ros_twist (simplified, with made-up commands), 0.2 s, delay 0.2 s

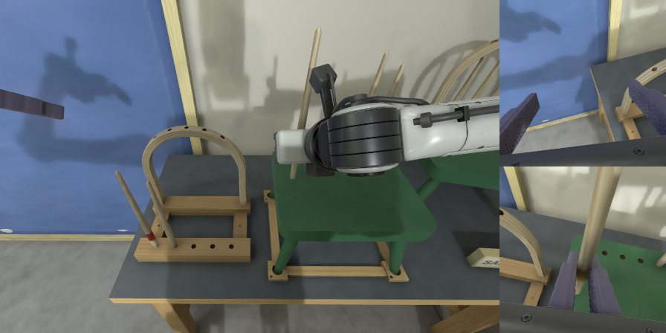R 538 -95 304, 76 7 -64, 8 -100 0, 15. L 532 413 402, 76 -10 -65, -14 -99 0, 128. Base. Head 0 42. Camera 154 0 602, 74 0 -67, 0 -100 0

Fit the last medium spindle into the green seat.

right_twist: {linear: {x: 0.131, y: -0.138, z: -0.021}, angular: {x: -0.01, y: -0.03, z: -0.16}}
right_gripper: {position: 0.000}
left_twist: {linear: {x: 0.000, y: 0.000, z: 0.000}, angular: {x: 0.00, y: 0.00, z: 0.00}}
left_gripper: {position: 0.128}
cmd_vel: {linear: {x: 0.000, y: 0.000}, angular: {z: 0.00}}
head: {pan: 0.00, tilt: 0.00}
